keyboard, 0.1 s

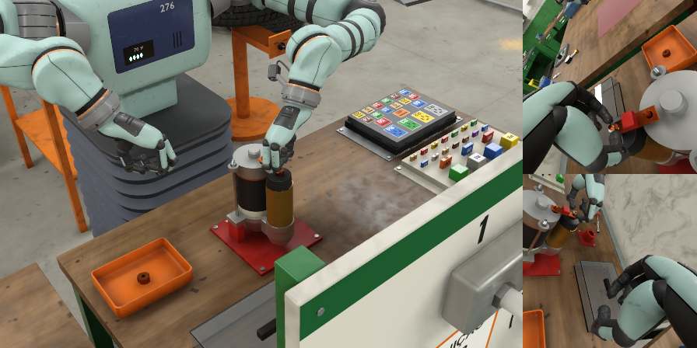R -186 542 728, 0 100 0, 98 0 -20, 6, tips 14 26 91, 15 52 91, 5 37 62. L 11 609 828, 1 100 0, 52 -1 86, 6, tips 15 -26 91, 15 -52 92, 5 -36 62. Base. Camera 795, -2 60 80, 100 3 0

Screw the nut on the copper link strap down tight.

L> a1 q1 x6 thumb 0 -1 0 index 0 1 0
